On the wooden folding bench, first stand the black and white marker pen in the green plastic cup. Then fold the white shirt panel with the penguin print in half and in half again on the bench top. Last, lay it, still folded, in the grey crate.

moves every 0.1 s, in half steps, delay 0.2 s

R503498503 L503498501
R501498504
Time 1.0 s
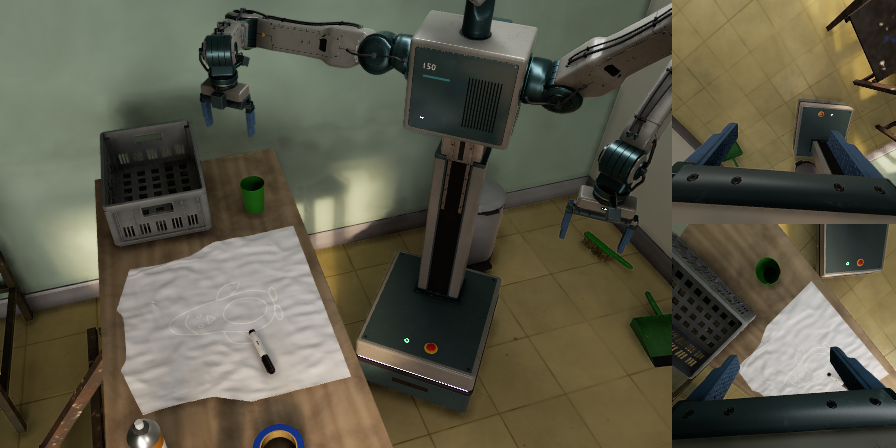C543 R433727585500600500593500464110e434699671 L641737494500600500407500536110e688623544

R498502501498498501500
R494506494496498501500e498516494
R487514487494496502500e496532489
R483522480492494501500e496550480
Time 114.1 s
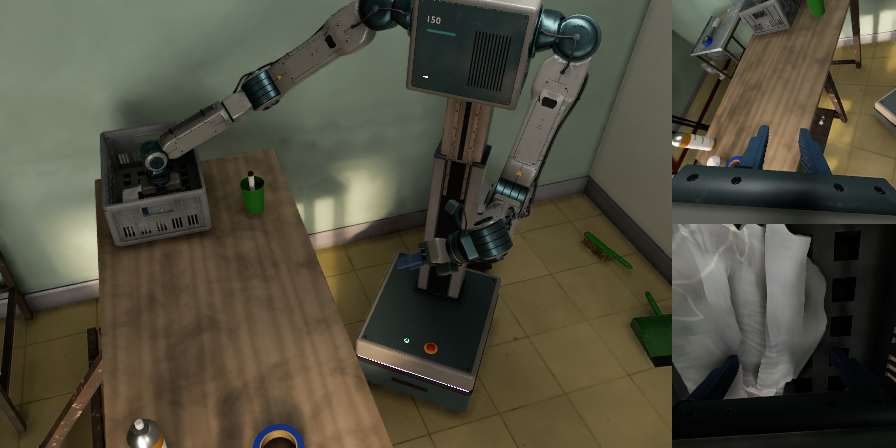C543 R371820608500600500595500531110e449730641 L539749488429564527568555549036e610753549

R501436510
R499440511
R501454508
hold
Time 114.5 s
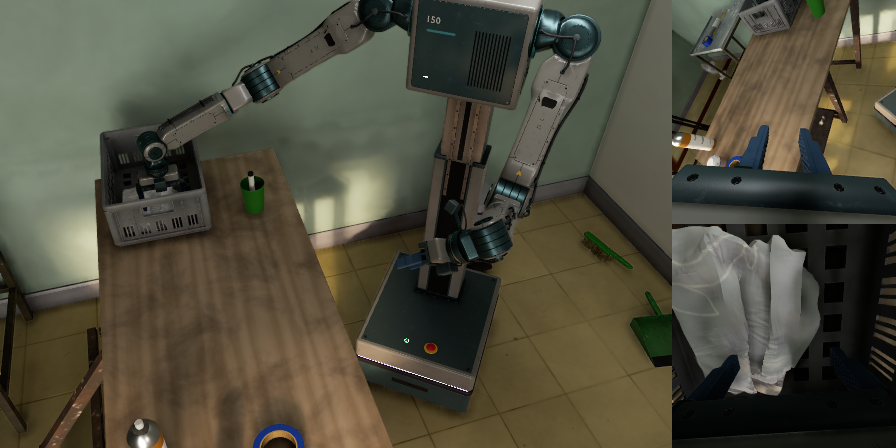C543 R371811610500600500595500531110e448727649 L539749488429564528568555549036e610753549

hold
hold
hold
hold
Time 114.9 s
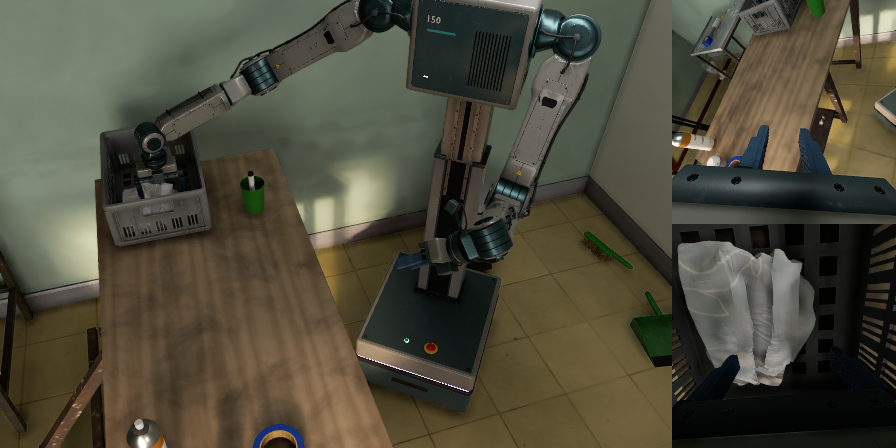C543 R371806610500600500595500531110e447725653 L539749488429564528568555549036e610753549

R503494503
R501494504
hold
hold
hold
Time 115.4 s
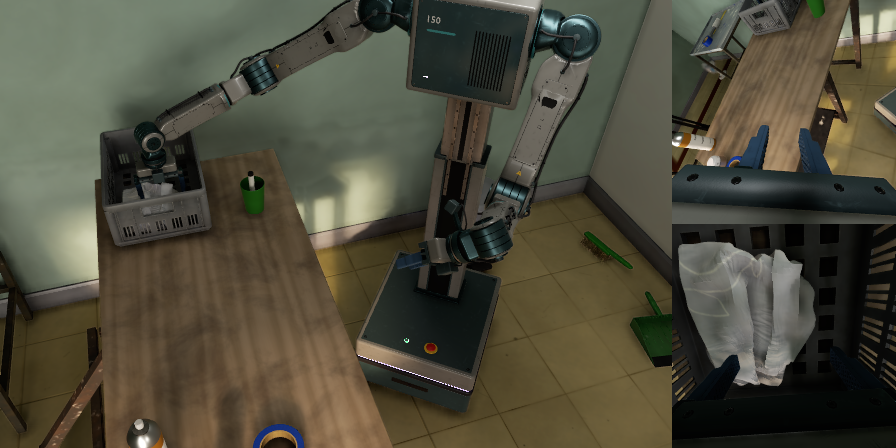C543 R371805611500600500595500531110e447725653 L539749488429564527568555549036e610753549

hold
R504494501
L503502501
R503494501e498506501 L503508501e497508499
Re496512506 L503516501e497516499
Re495516510 L503522501e497524499
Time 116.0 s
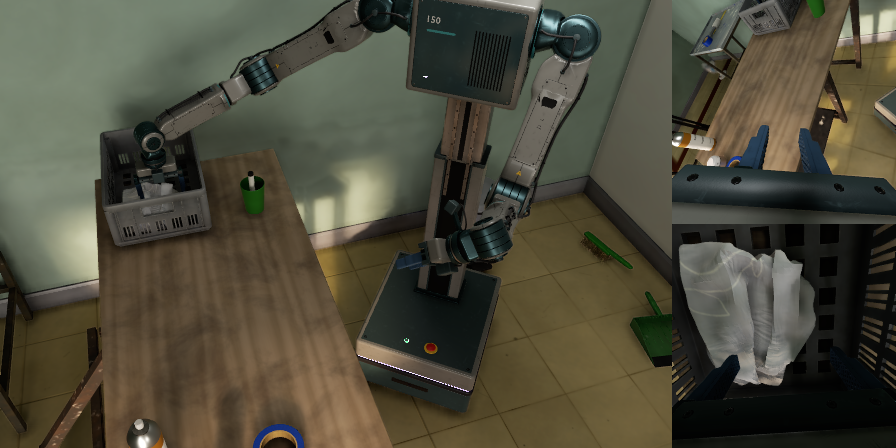C543 R371805611500600500595500531110e447725653 L539750488429564527568555549036e610753549

R503494501e494516513 L503526501e497528499
Re492518515 L503530501e497534499
Re491520518 L505536503e497538499
Re491522518 L504540501e497544499
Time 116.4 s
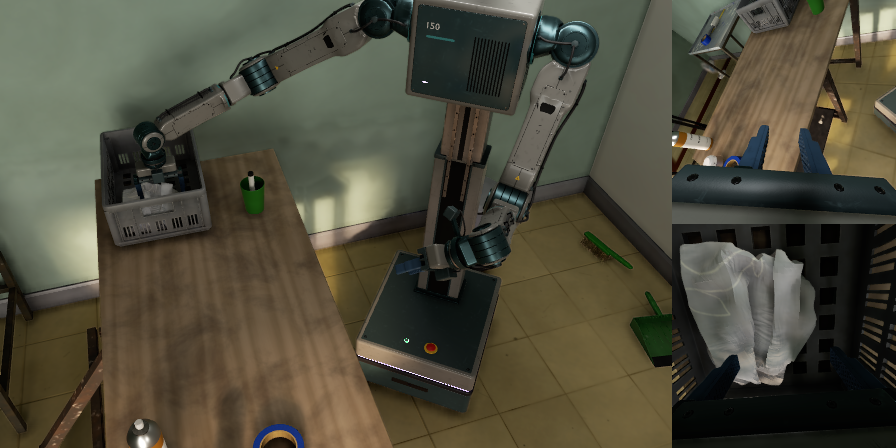C543 R370805610500600500595500531110e446727656 L539754488429564527568555549036e610757549

Re489522518 L504544501e497546499
Re489522518 L503548501e497548499
Re489522516 L503548501e497548499
Re489520516 L503550501e498548501
